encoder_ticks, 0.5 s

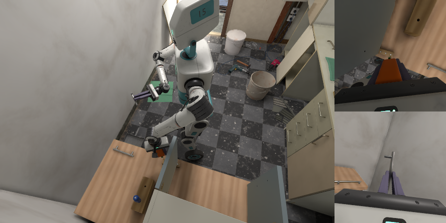R joints 51 23 -108 113 -61 -77 -86, 454 59 201, 87 45 18, 42 -89 18, 11. L joints -3 133 -32 121 -60 50 105, 270 479 158, -10 3 -99, 98 15 -9, 42. Torso joints 397. Base. Camera 188 861 1187, 3 -56 -83, -100 3 -6
2628,2310,818,3337,1352,1171,1074,11,2012,3564,1686,3423,1368,2612,3244,42,397,0,0,2048

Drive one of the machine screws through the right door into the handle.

2628,2310,818,3337,1350,1170,1075,0,1984,3551,1691,3421,1348,2589,3261,32,397,0,0,2048
